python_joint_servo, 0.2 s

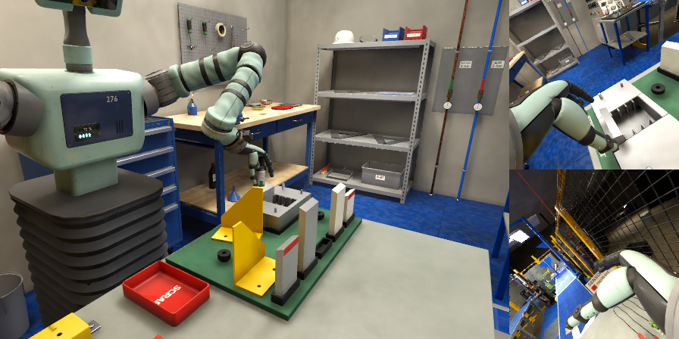R joints 29 114 30 143 -141 85 -36, 386 -234 523, 82 57 -7, 57 -82 -2, 81, tips 13 -10 103, 18 89 104, 3 90 105. L joints 109 57 -114 125 -146 113 -30, 445 244 113, 36 1 -93, -1 -100 -1, 49, tips 12 3 104, 12 -81 105, 5 -37 58. Torso joints 257. Base. Camera 880 -461 401, -53 80 -30, 83 55 0
right.servo_j([0.513, 1.982, 0.530, 2.495, -2.458, 1.484, -0.632])
right.gripper.move(0.081)
right.move_thumb(0.013, -0.010, 0.103)
right.move_index(0.018, 0.089, 0.104)
right.move_middle(0.003, 0.090, 0.105)
left.servo_j([1.908, 0.991, -1.987, 2.174, -2.544, 1.968, -0.530])
left.gripper.move(0.049)
left.move_thumb(0.012, 0.003, 0.104)
left.move_index(0.012, -0.081, 0.105)
left.move_middle(0.005, -0.037, 0.058)
torso.move(0.257)
base.move(0.000, 0.000, 0.000)

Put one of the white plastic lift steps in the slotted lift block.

right.servo_j([0.514, 1.981, 0.531, 2.495, -2.457, 1.485, -0.634])
left.servo_j([1.909, 0.990, -1.987, 2.174, -2.544, 1.969, -0.530])
left.gripper.move(0.048)
left.move_index(0.013, -0.081, 0.105)
left.move_middle(0.005, -0.037, 0.062)
